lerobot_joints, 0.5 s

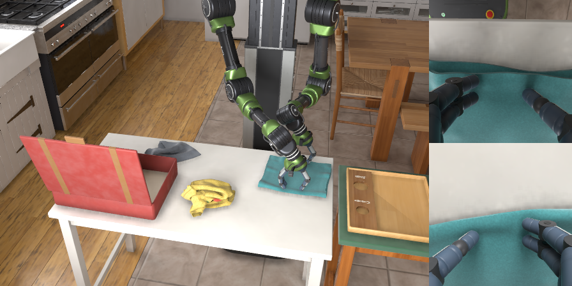R joints -37 28 60 32 -63 124, 531 176 27, 0 -1 -100, -10 -99 0, 52, tips 0 -35 146, 12 34 146, -12 34 146. L joints -21 -16 114 -40 -106 -83, 345 194 27, 0 0 -100, 10 100 0, 53, tips 0 36 145, 12 -34 147, -12 -34 147. Torso joints 652. Base. Camera 2027 173 1232, -81 -18 -56, -20 98 -1
{"right_j1.pos": -36.5, "right_j2.pos": 27.7, "right_j3.pos": 60.5, "right_j4.pos": 31.9, "right_j5.pos": -62.8, "right_j6.pos": 123.8, "right_grip.pos": 41, "right_thumb_x.pos": 0.0, "right_thumb_y.pos": -35.2, "right_thumb_z.pos": 145.7, "right_index_x.pos": 11.5, "right_index_y.pos": 34.3, "right_index_z.pos": 146.5, "right_middle_x.pos": -11.5, "right_middle_y.pos": 33.8, "right_middle_z.pos": 146.4, "left_j1.pos": -20.9, "left_j2.pos": -16.4, "left_j3.pos": 113.9, "left_j4.pos": -40.1, "left_j5.pos": -105.6, "left_j6.pos": -83.0, "left_grip.pos": 42, "left_thumb_x.pos": 0.0, "left_thumb_y.pos": 35.6, "left_thumb_z.pos": 145.2, "left_index_x.pos": 11.5, "left_index_y.pos": -33.9, "left_index_z.pos": 146.7, "left_middle_x.pos": -11.5, "left_middle_y.pos": -34.4, "left_middle_z.pos": 146.8, "t1.pos": 652.5, "forward.pos": 0.0, "left.pos": 0.0, "turn_left.pos": 0.0}

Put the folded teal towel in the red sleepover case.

{"right_j1.pos": -36.5, "right_j2.pos": 28.0, "right_j3.pos": 59.3, "right_j4.pos": 32.2, "right_j5.pos": -61.9, "right_j6.pos": 123.2, "right_grip.pos": 42, "right_thumb_x.pos": 0.0, "right_thumb_y.pos": -35.5, "right_thumb_z.pos": 145.7, "right_index_x.pos": 11.5, "right_index_y.pos": 34.0, "right_index_z.pos": 146.4, "right_middle_x.pos": -11.5, "right_middle_y.pos": 34.2, "right_middle_z.pos": 146.5, "left_j1.pos": -20.8, "left_j2.pos": -16.4, "left_j3.pos": 113.1, "left_j4.pos": -40.0, "left_j5.pos": -104.9, "left_j6.pos": -82.6, "left_grip.pos": 41, "left_thumb_x.pos": 0.0, "left_thumb_y.pos": 35.7, "left_thumb_z.pos": 144.9, "left_index_x.pos": 11.5, "left_index_y.pos": -34.6, "left_index_z.pos": 146.8, "left_middle_x.pos": -11.5, "left_middle_y.pos": -34.8, "left_middle_z.pos": 146.7, "t1.pos": 652.4, "forward.pos": -0.2, "left.pos": 0.0, "turn_left.pos": 0.0}
